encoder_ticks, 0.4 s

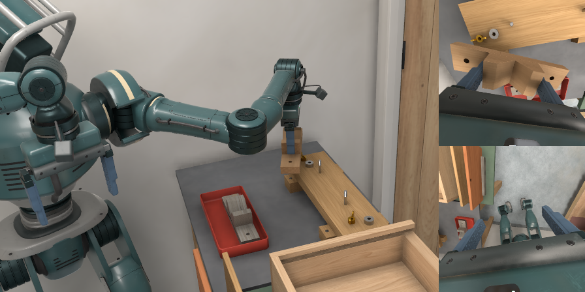R joints 130 16 -100 84 -52 96 -113, 416 -26 427, 0 0 -100, 0 -100 0, 110. L joints 83 27 89 99 96 95 -80, 159 643 182, -1 0 -100, 71 -70 -1, 90. Torso joints 382. Base. Camera 1158 -198 882, -75 46 -47, 56 82 -11
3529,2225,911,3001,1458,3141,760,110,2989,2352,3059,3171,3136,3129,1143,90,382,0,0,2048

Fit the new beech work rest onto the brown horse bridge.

3529,2226,911,3002,1458,3141,761,110,3002,2299,3044,3033,3136,3121,1552,80,383,0,0,2048
